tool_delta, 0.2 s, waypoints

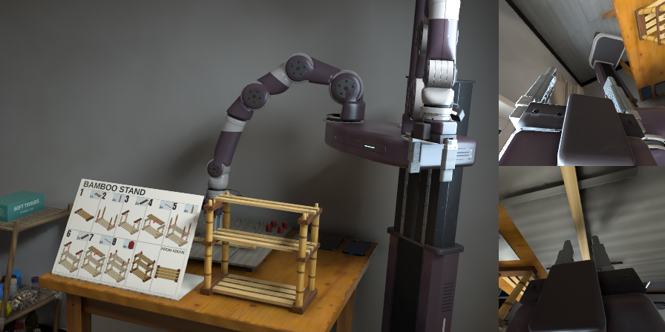R -91 627 1982, -3 100 -6, 30 7 95, 38. L 431 269 1395, 0 100 -1, -45 1 89, 94. Base. Camera 695, 1 19 98, 100 -5 0

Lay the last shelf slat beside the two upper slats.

R500502519500500500500 L500500500499499501500 B500500500
